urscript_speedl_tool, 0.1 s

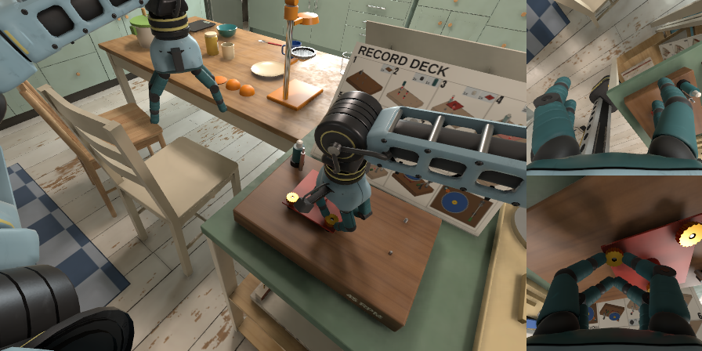R 146 407 293, 18 98 11, -54 0 84, 18, tips 19 -17 131, 19 17 131, -19 5 127, -19 -7 127. L -151 276 459, -1 100 0, 95 1 32, 112, tips 19 66 131, 19 -66 131, -19 -66 131, -19 66 131. Base. Camera 490, 0 72 70, 100 0 0

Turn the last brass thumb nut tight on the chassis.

speedl(in_tool([0.003, -0.025, -0.001, 0.29, 0.01, 1.35]), a=5) # right
rq_move(249) # right
set_thumb([0.000, 0.000, 0.000]) # right
set_index([0.000, 0.000, 0.000]) # right
set_middle([0.000, 0.000, 0.000]) # right
set_ring([0.000, 0.000, 0.000]) # right
speedl(in_tool([0.000, 0.000, 0.000, 0.00, 0.00, 0.00]), a=5) # left
rq_move(0) # left
set_thumb([0.000, 0.000, 0.000]) # left
set_index([0.000, 0.000, 0.000]) # left
set_middle([0.000, 0.000, 0.000]) # left
set_ring([0.000, 0.000, 0.000]) # left
set_base([0.000, 0.000, 0.00])
